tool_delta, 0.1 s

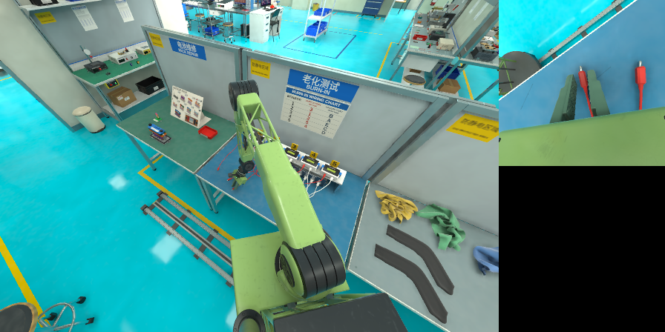R -117 1073 629, -40 86 -30, -60 0 80, 21. Base. Head -10 52. Camera 1088, 0 79 62, 100 0 0

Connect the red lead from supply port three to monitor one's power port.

R496500506 B500500500
